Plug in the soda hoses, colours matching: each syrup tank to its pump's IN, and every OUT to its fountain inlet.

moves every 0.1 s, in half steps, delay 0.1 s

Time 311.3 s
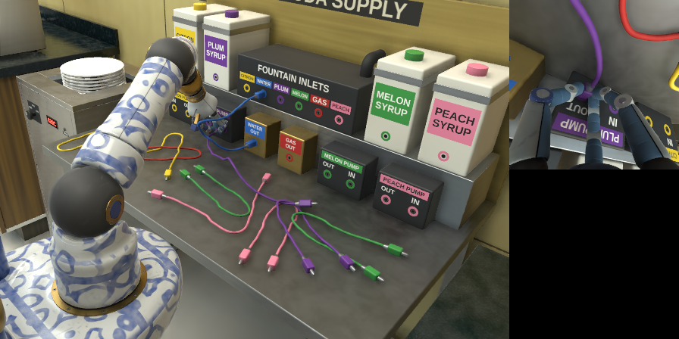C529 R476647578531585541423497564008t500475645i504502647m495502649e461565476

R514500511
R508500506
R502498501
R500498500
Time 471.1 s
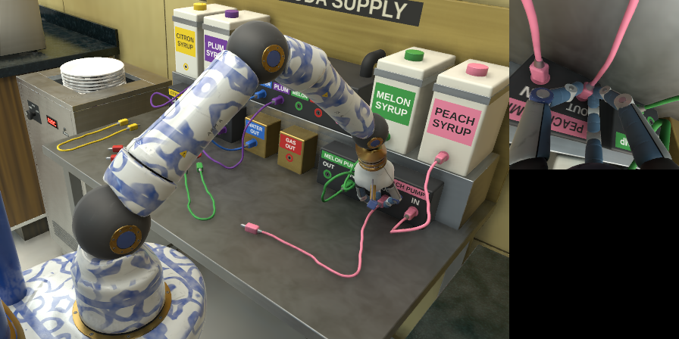C529 R581647483530588537426497567008t500474646i505501647m496501647e503545428

hold
Rt500489500i497500497m503500496
Rt500484499i504504500m495504500
hold
Rt500489499m498503499
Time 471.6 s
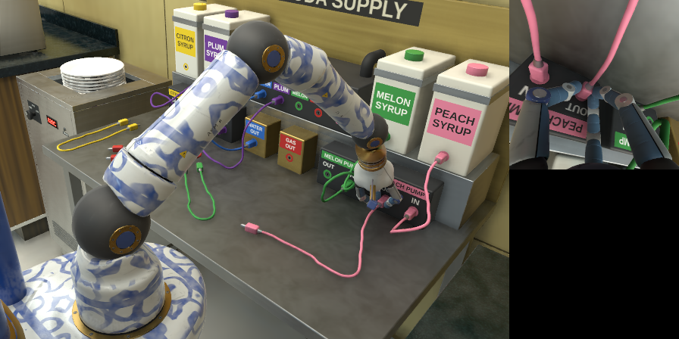C529 R580647483530588537426497567015t500467646i506502647m494502647e503545427

Rt500501501
Rt500505502
Rt500506501
hold
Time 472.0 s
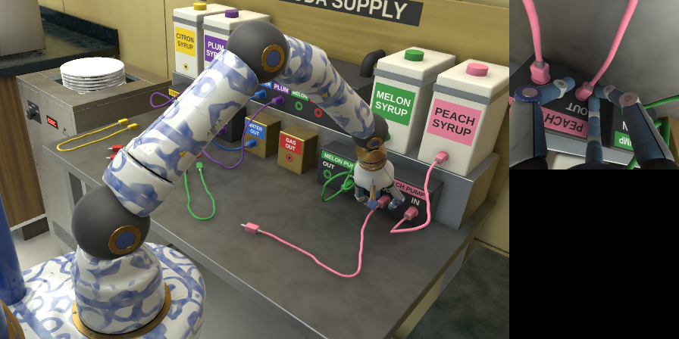C529 R580647483530588537426497567024t500460646i509505647m492505646e503545427

Rt500502500
hold
hold
R496482489
R490466473
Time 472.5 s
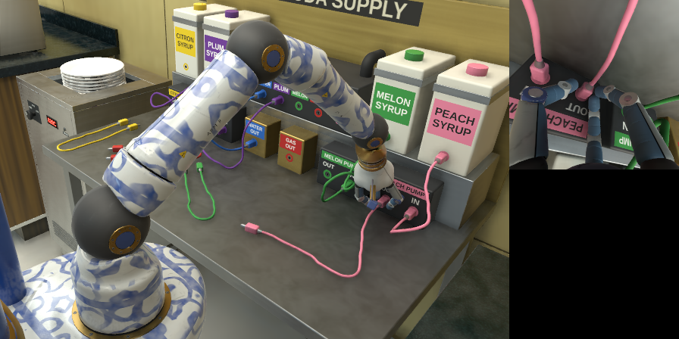C529 R580646483530588537426497567021t500464646i509505647m492505646e503545427

R486462439499500502500e477460468
R477468410496500505500
R463474392494500505500
R447478388492500507500
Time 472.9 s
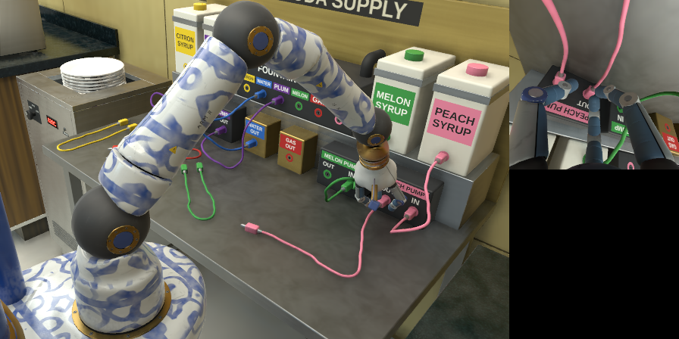C529 R576639468528589536426497567021t500464646i509505647m492505646e499537420

R433478390491500508500
R424474395490500510500
R416462409488498509500
R410450430488498509500
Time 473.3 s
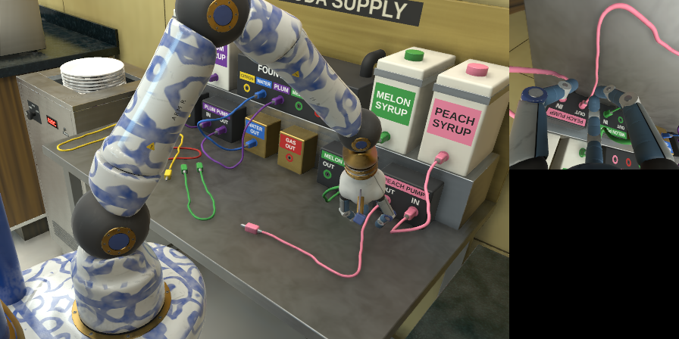C529 R561634445524592531426497567021t500464646i509505647m492505646e488526407

R407438478489500512500
R407434528488500513500
R410444567487500510500
R412456587489500512500
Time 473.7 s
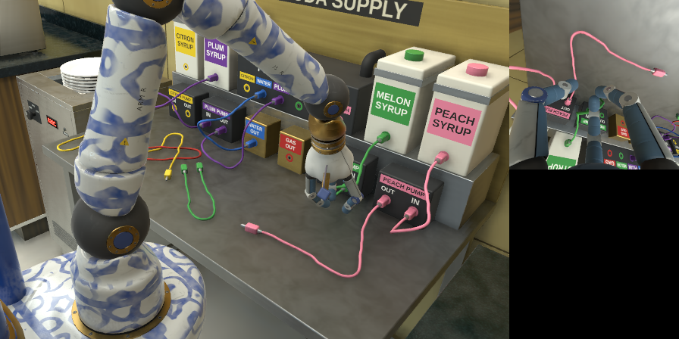C529 R541621444518595524426497567021t500464646i509505647m492505646e469518400

R412466597489498512500
R413470600490498510500
R413476600493500510500
R413478600494500508500
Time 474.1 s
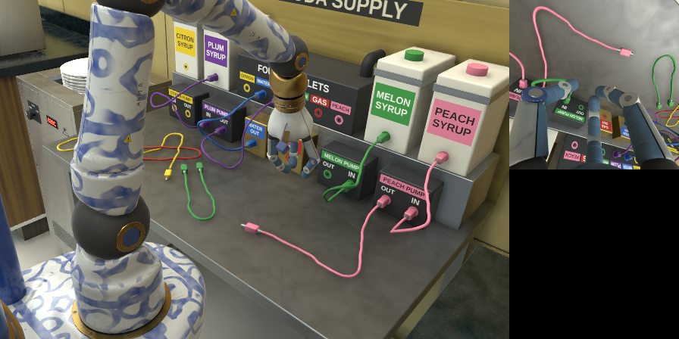C529 R523614464511598517426497567021t500464646i509505647m492505646e463517402

R413482600495498506500
R411484598495498506500
R412484597
R414484598
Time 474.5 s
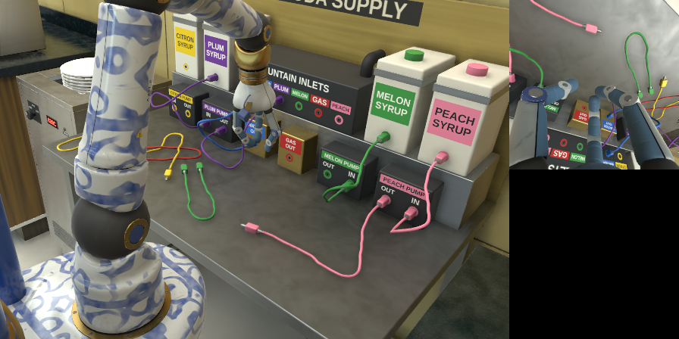C529 R504610486507599512426497567021t500464646i509505647m492505646e463519410

R414484598502500501500
R412486597
R412488597e486524565
R414488595
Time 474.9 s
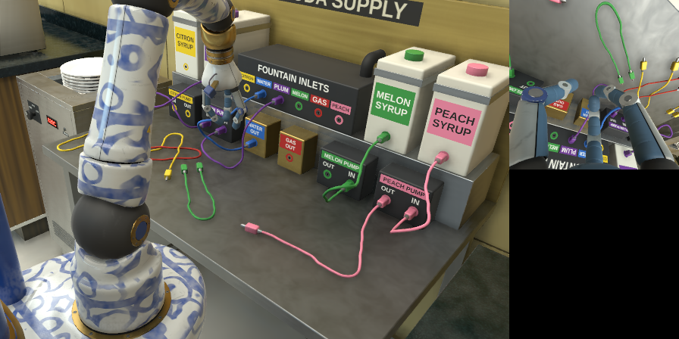C529 R485607507507599512426497567021t500464646i509505647m492505646e463522421

R424490585
R440492570
R460494547
R474498528
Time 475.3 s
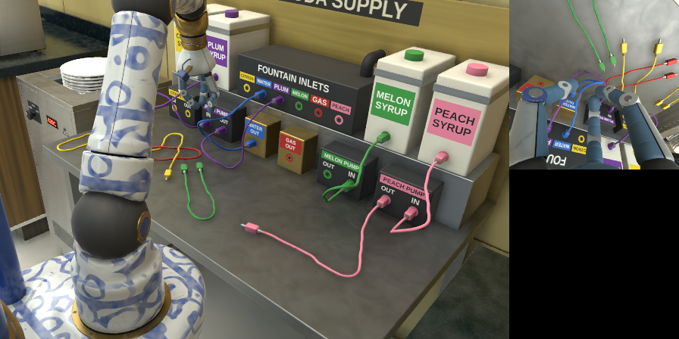C529 R470605524507599512426498567021t500464646i509505647m492505646e460529435

R489498512502500501500
R498500503
hold
hold
hold
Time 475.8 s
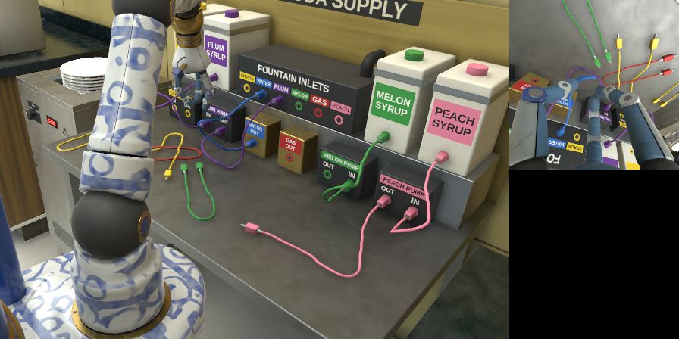C529 R468605526507599512426497567021t500464646i509505647m492505646e459531438

B500504500
B500510500
B500517500
B500524500
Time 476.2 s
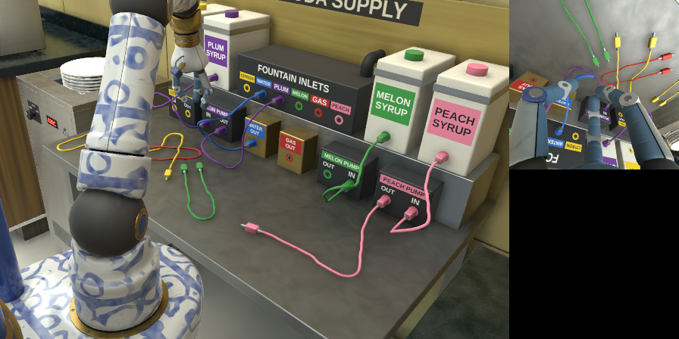C529 R466605528507599513426497567021t500464646i509505647m492505646e457531439

B501531500
B501537500
B500541500
B500545500
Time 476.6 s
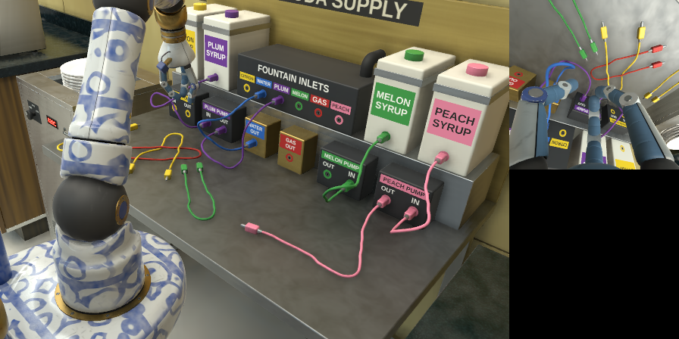C529 R456605538507599513426497567021t500464646i509505647m492505646e448531448

B501548501
B501550501
B501551500
B500550500
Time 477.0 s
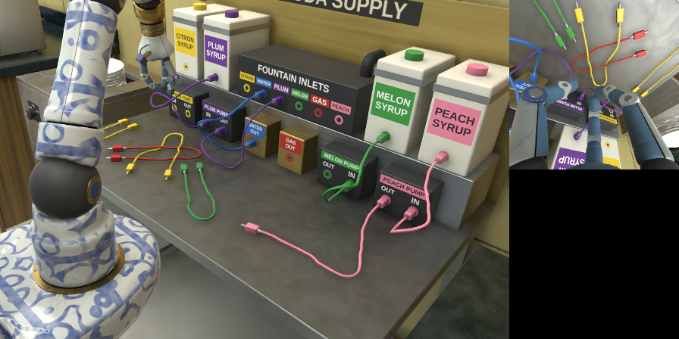C529 R440605552507599513426497567021t500464646i509505647m492505646e433531462

B500549500
B501546500
B501543500
B501539500
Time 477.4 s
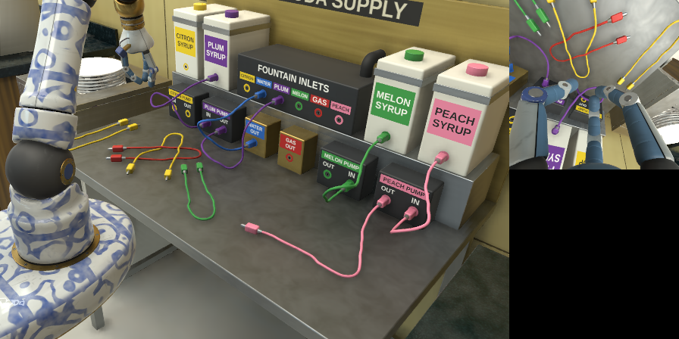C529 R425605566507599512426497567021t500464646i509505647m492505646e418531476

B500534500
B500528501
B500521500
B500514500
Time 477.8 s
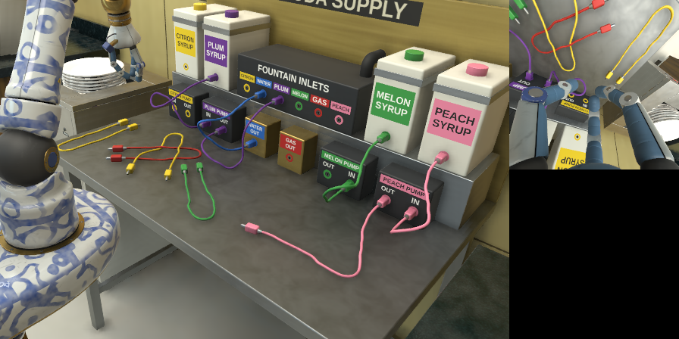C529 R414605575507599512426497567021t500464646i509505647m492505646e406531486

B500507500
hold
hold
hold
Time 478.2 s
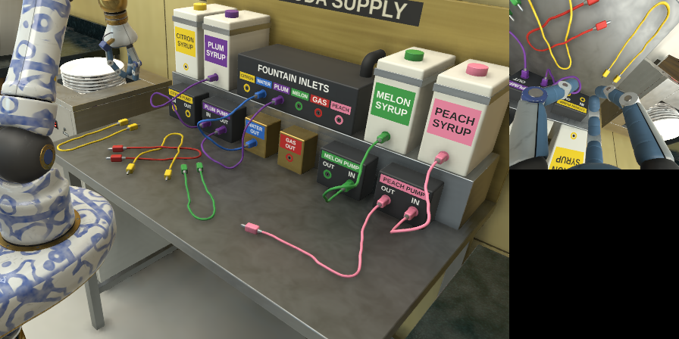C529 R413605577507599513426497567021t500464646i509505647m492505646e404531488

hold
R494514508
R488532519501500498500
R480552530509500492500
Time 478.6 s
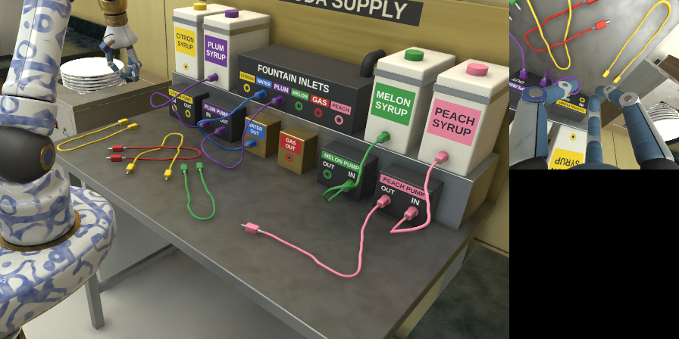C529 R412607578507599513426497567021t500464646i509505647m492505646e404531489

R475568536520500483500
R472576537529500474500
R471580538534498471500
R469586542532498474500
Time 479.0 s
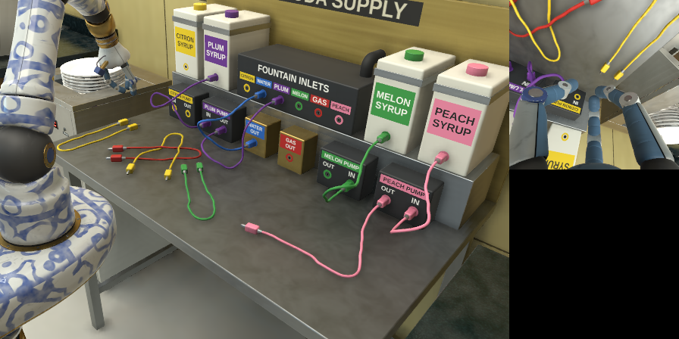C529 R407621586521594527425497566021t500464646i509505647m492505646e398533492

R469588542526498479500
R475582536514500488500
R480570527
R490550517503500500500
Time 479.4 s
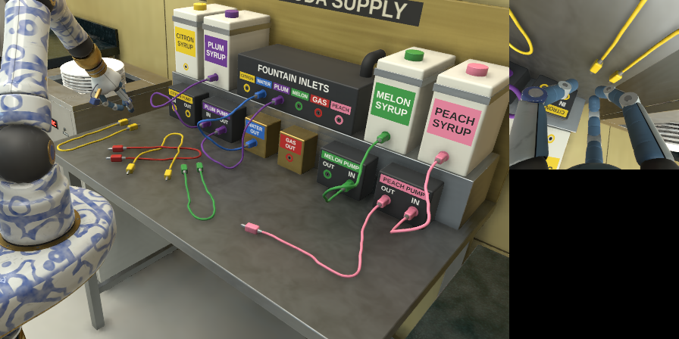C529 R402639594531586540424497565021t500464646i509505647m492505646e387540499

R494530508
R499512502
R500504500
hold
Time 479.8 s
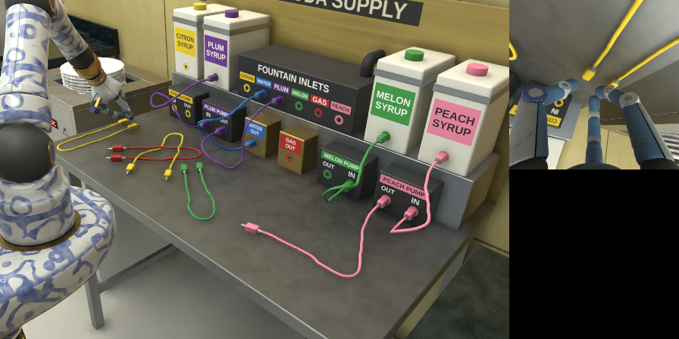C529 R401645596531586541424496565021t500464646i509505647m492505646e384545503

hold
R505512504
R508526506501500498500
R510540507502502497500
R505546506
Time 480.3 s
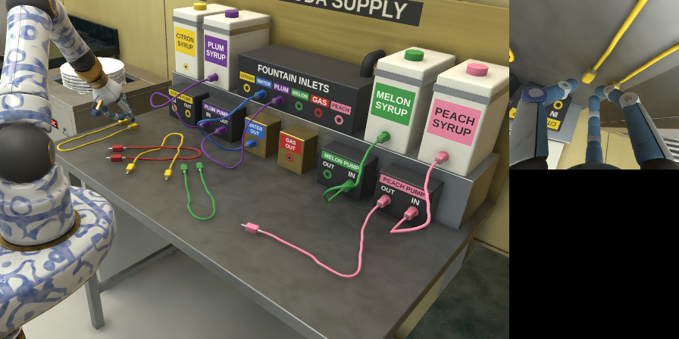C529 R402648597531586541424497565021t500464646i509505647m492505646e384546505

R502536504
R502522501
R500510497
hold
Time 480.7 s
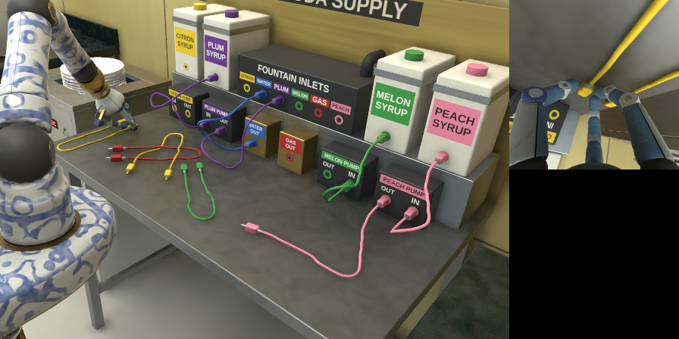C529 R403655598533585542425497566021t500464646i509505647m492505646e382551508

hold
hold
R500502500t500505500i495497500m503498501
R498504499
R500504497t500505500m504498500
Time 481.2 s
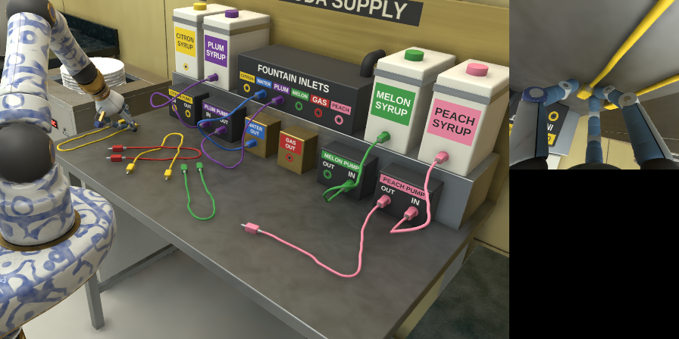C529 R402656597533585542425497566018t500467647i506504647m492504647e381551508

Rt500505500m505498499
Rt500505500
R503498502t500505500
R512482511t500505498i491495495m511495494
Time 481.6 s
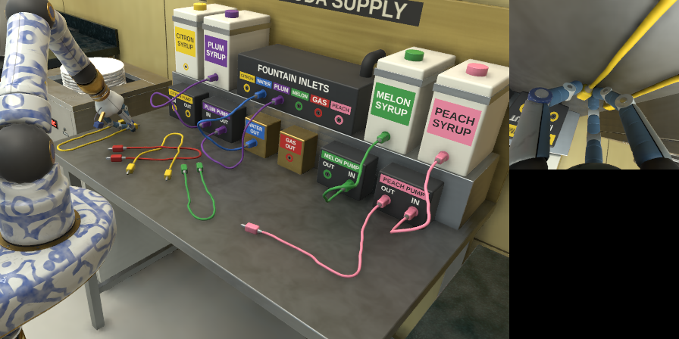C529 R402656597533585542424497565013t500472647i505503647m492503648e381551508

R526468522500502500500t500516493i478487483m523488483
R553478540t500520491i473484478m527485478
R576500552
R591510536t500521491i472485477m528485477
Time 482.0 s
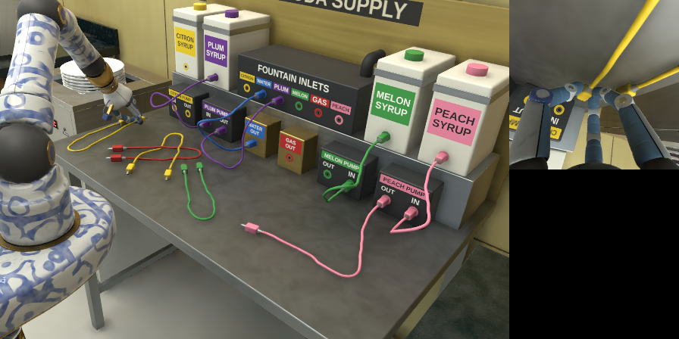C529 R410652603533585541425497566009t500474646i504502647m494502647e387552509

R591506509t500524489i470483473m531484473
R582500484502500501500t500522490i471484475m530484475
R568496473t500519492i474486479m527486479
R554490468
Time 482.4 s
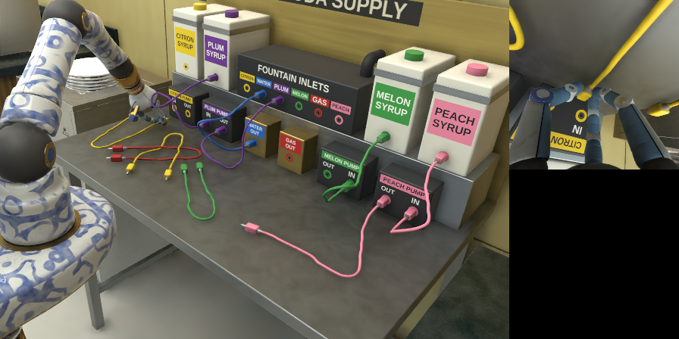C529 R428653604532585541425496566009t500474646i504501647m494502647e398555512

R544486471
R539488474497502500500
R531488478
R517492488
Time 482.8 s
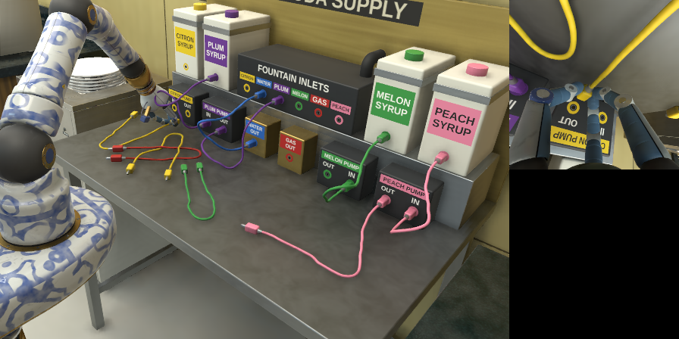C529 R438651598533585540426497567009t500474646i504502647m494502647e404550508

hold
R500500500
hold
hold
R499488512498498503500
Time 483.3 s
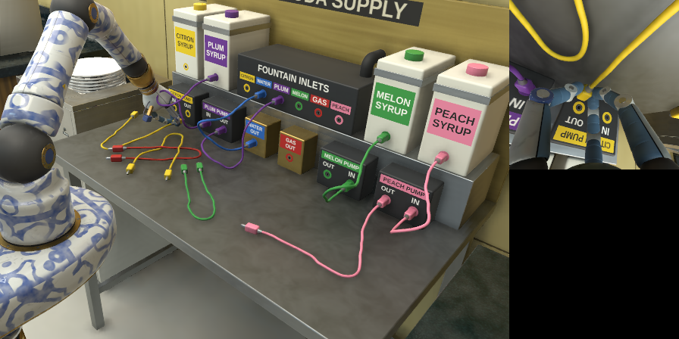C529 R439650597533586540426497567009t500474646i504502647m494502647e405549507

R499478522496496505500
R506484522
R513494520499498502500
R514500515
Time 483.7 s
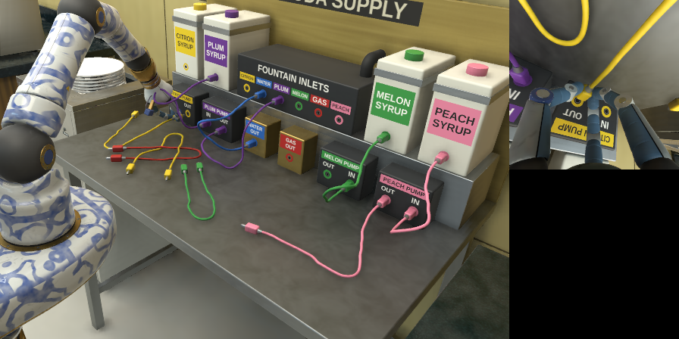C529 R439648601530587539425497566009t500474646i504502647m494502647e409550508

R512500514
R510498513
R512498511
R513500512
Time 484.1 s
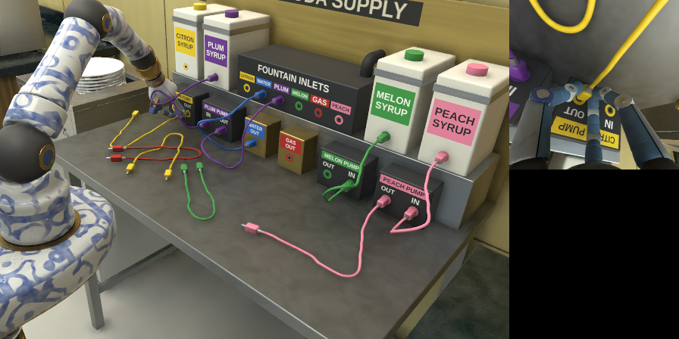C529 R442648604530587539424497565009t500474646i504502647m494502647e411553509

R515500514t500521491i472485477m528485477
R518500516t500523489i470483473m531484473
R520500520t500526487i467482469m533482470
R522500521t500527486i465482467m534482468
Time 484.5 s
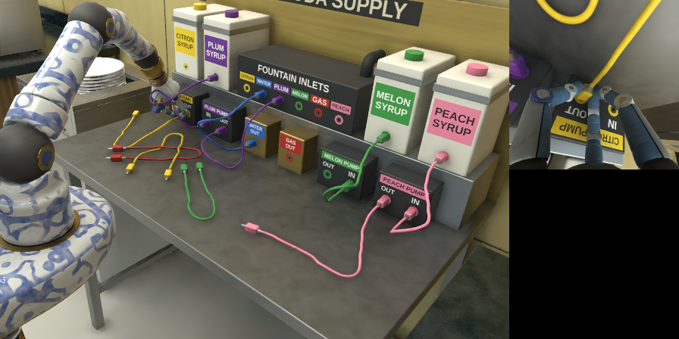C529 R444648606530587539425497566008t500474646i505501647m495502647e413556511

R520500517
Rm533482468
R515500514
R508500506
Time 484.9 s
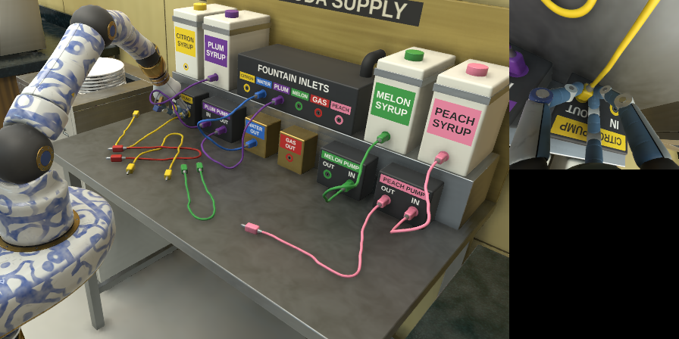C529 R444648607529588538425497566008t500474645i506501647m496502646e414557512

R500500500
R501500498
hold
hold
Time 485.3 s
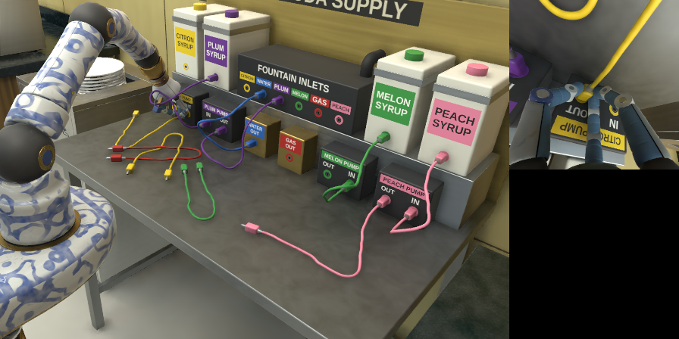C529 R444648607530587539425496566008t500474645i505502647m495502647e413556511

Rt500508496i479489483m519490485
Rt500484500i504503500m496503500
Rt500485499
Rt500484499
Rt500495500
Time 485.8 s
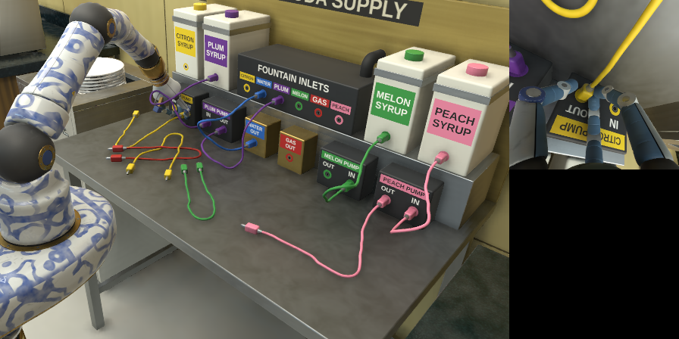C529 R444648607530587539424497565021t500462645i507504647m493505647e413556511

Rt500504501i502501500m498500500
Rt500507501
Rt500506501i502501499m498499500
Rt500504501i500500499
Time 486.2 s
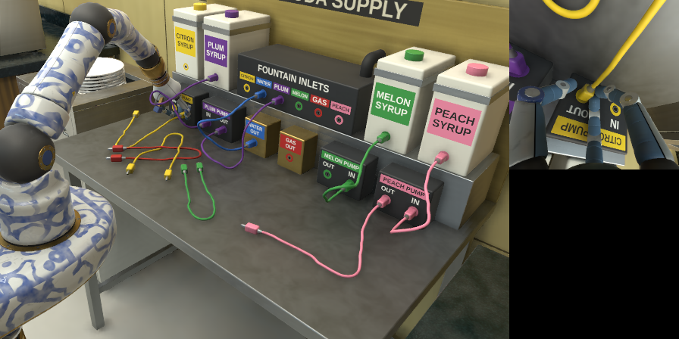C529 R444648607530587539424497565022t500463645i509505647m491505646e413556511

Ri499500500m498498500
Rt500501500m499498501
Rm500498501
R500496500i500499500m501499501
R496486502m502499500
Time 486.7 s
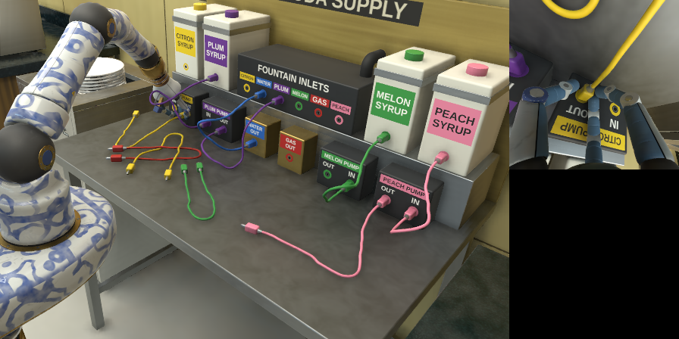C529 R444648607530587539424497565021t500466646i509506647m490505647e413556511

R489474502m502500499
R466470505
R446474512t500499500m500501499
R430484523
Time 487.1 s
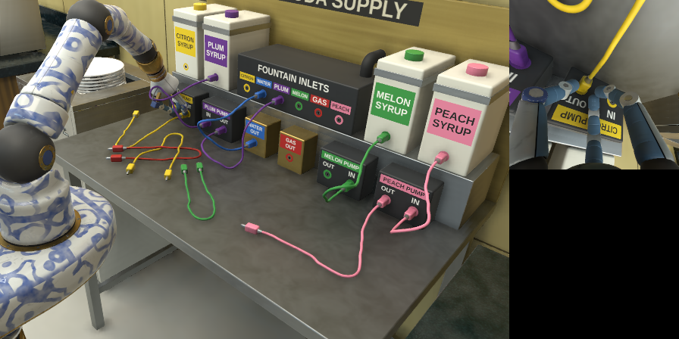C529 R441643607530587539424496565019t500466646i509505647m493504647e411554510

R426494529500498500500
R424500528499486502500
R428504523496470502500
R434504515499454502500t500499500
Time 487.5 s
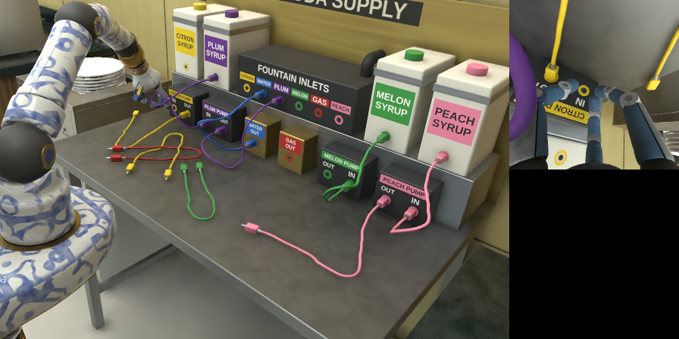C529 R425641613528587540422497562020t500465646i509505647m492505646e404556512

R437506510500442503500
R440506507502438501500
R441508505506440499500
R445508503508450499500
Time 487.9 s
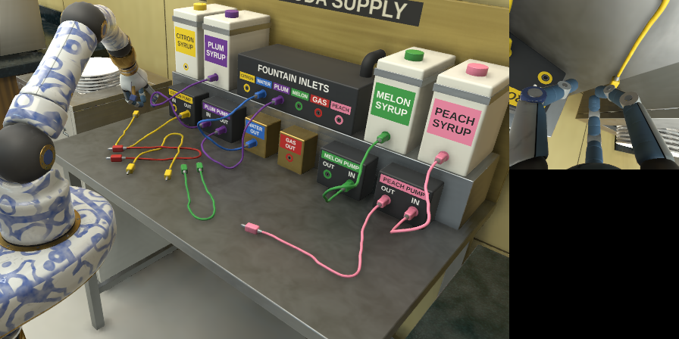C529 R411643616510588546404497528021t500464646i509505647m492505646e409556512

R451508498507462500500
R464506498504478501500
R478504499
R488502499500498500500
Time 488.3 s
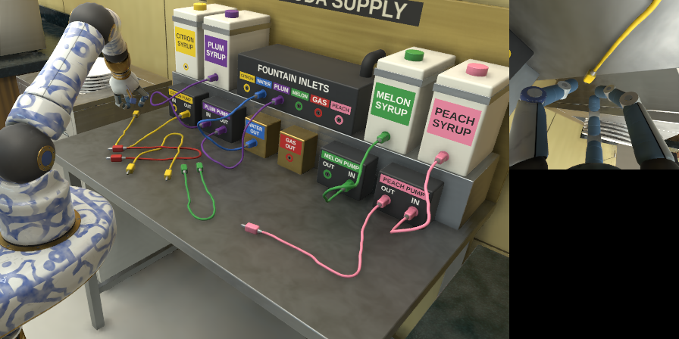C529 R400644616497586552400497499021t500464646i509505647m492505646e413556511

hold
hold
hold
hold
R503510512
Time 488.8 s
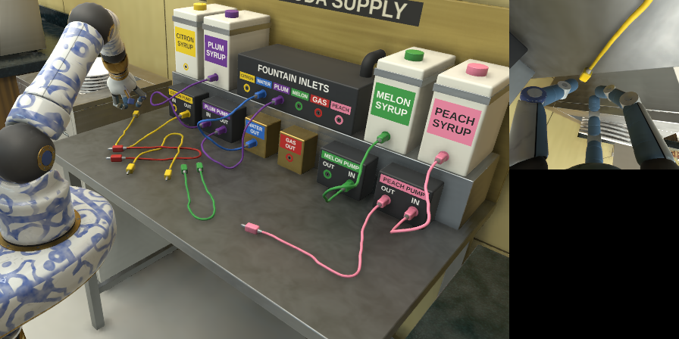C529 R399645616496586552400497498021t500464646i509505647m492505646e412556511

R506524522
R504540525
R503546522
R502540514
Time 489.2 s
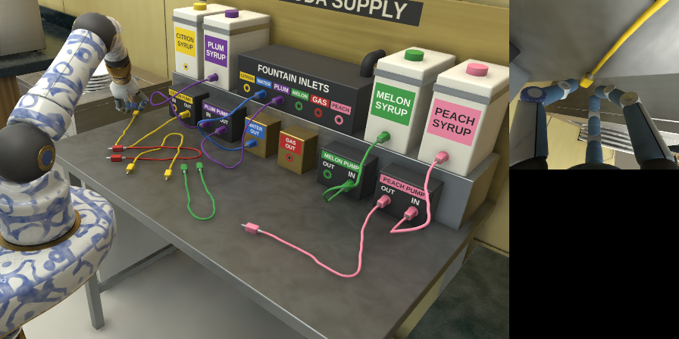C529 R399651621496586551400497498021t500464646i509505647m492505646e412562514

R501526506
R500510500
hold
hold
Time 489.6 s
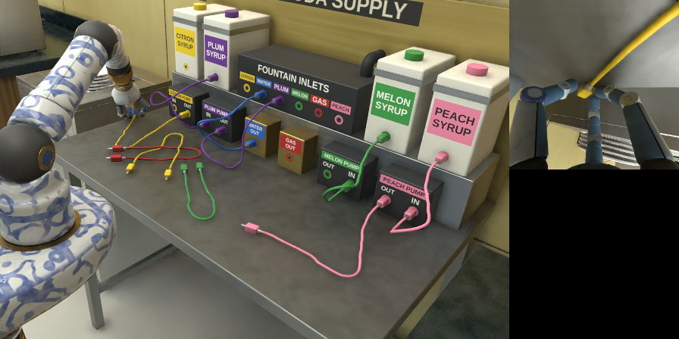C529 R399656622496586552400497498021t500464646i509505647m492505646e412567517

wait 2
R500500497t500502500i498499500m502499500
R501502496t500504500i496498500m504498500
Ri496498500
Rt500504501i496498500m504498500
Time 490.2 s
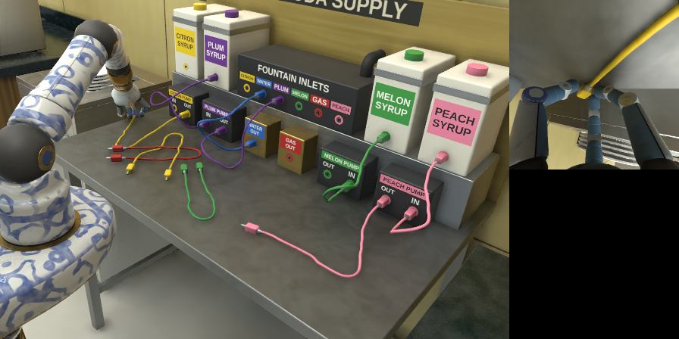C529 R400656621496586552400497498017t500467646i508504647m493504647e412566517

Rt500504501
R500494500t500504500
R501470496500502500500t500505500
R502438491500506500500t500502499i496499498
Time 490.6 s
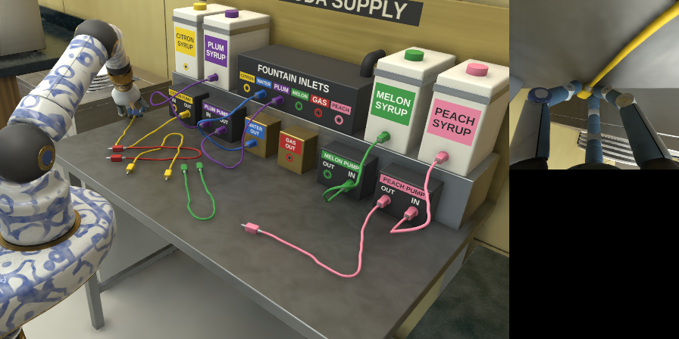C529 R400655621496586552400497499013t500471647i507503648m494503648e412566517

R503408480500510500500t500512496i483491489m516491489
R504392465500514500500t500522490i472484477m528484477
R508386453499522502500t500529485i465481466m535480466
R511392443499528502500m534481467
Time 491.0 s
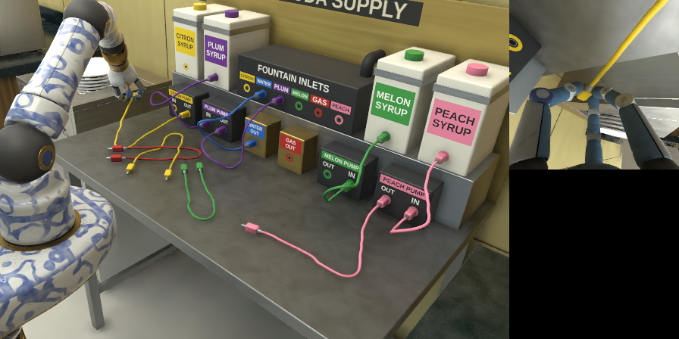C529 R401635616501585552400496508009t500474646i506502647m495502647e411553510

R518400433498532499500t500527486
R522404424498536499500i466482468
R526408419497538500500
R532418414497538500500
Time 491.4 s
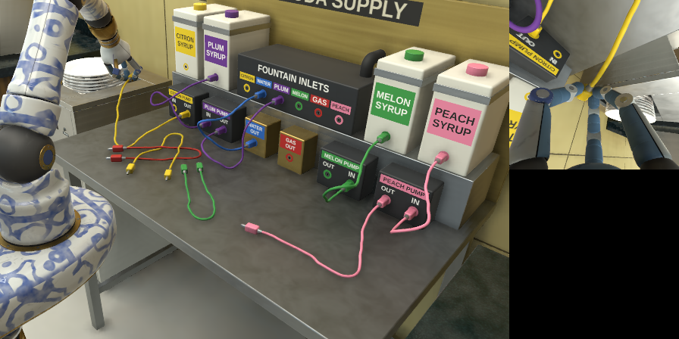C529 R405614601513585551405496531008t500474645i505502647m496502647e405536495

R546440409497536500500
R562462404497532500500
R575478404498530499500
R578488406498528499500
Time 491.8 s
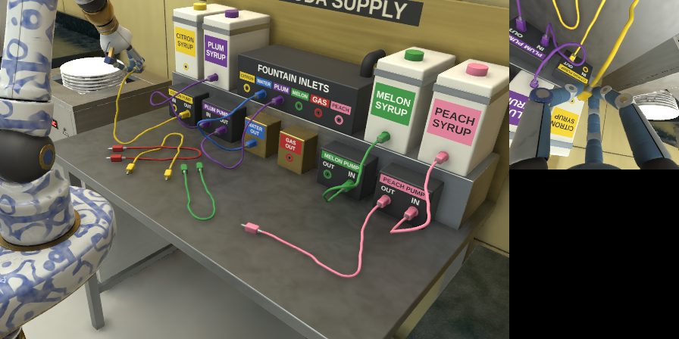C529 R416602582525585546416496554008t500474645i505502647m496502647e402524478

R588500416497524500500
R599510429497518500500
R610522447
R613528463
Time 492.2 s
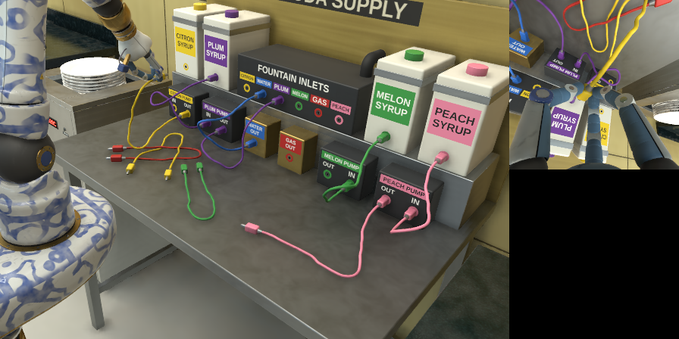C529 R436603565531586541425496566008t500474645i505502647m496502647e402519465

R616534485
R615536504
R609536525
R602534537
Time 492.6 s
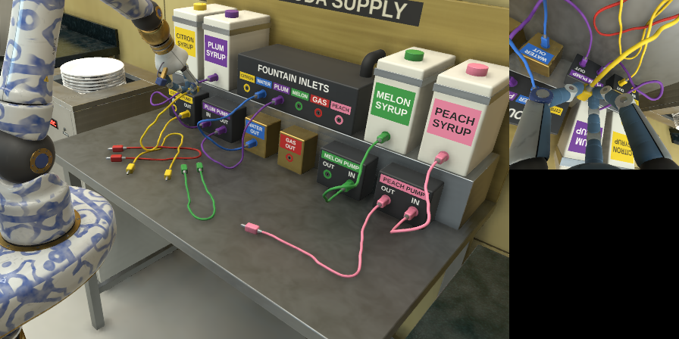C529 R460610563531586540425496566008t500474645i505502647m496502647e410521468

R589530542
R576524542
R561516539
R552512534
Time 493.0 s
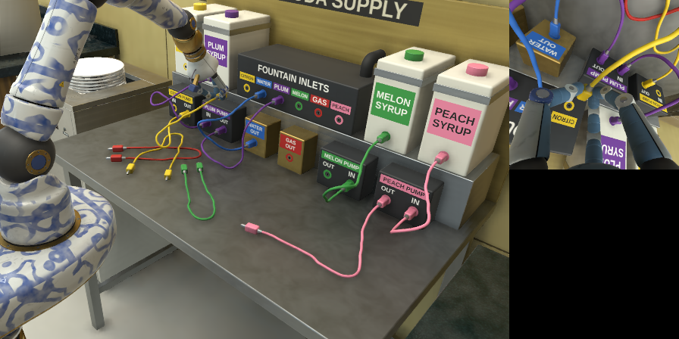C529 R478616571531586540425496566008t500474645i505502647m496502647e423529479

R544510528
R536508522
R519504514
hold
